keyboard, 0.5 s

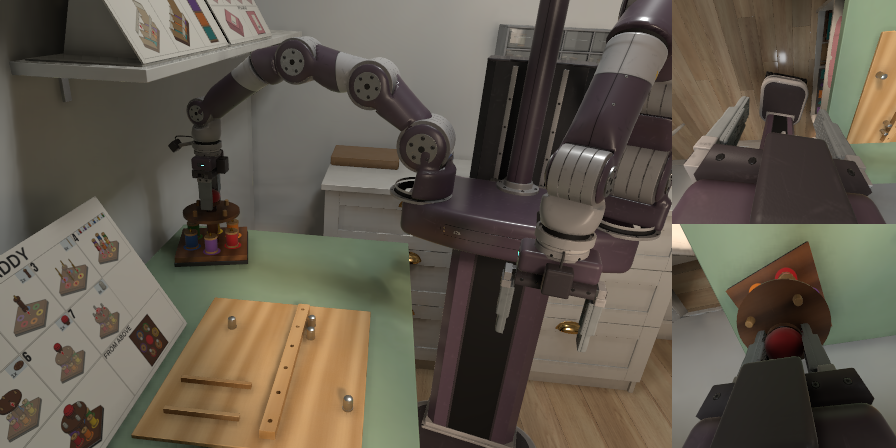R -294 457 1147, 0 100 0, -11 0 -99, 48. L 298 395 559, 0 100 0, -93 0 36, 94. Base. Camera 1377, 2 41 91, 100 -4 0

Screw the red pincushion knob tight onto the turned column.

R> z11
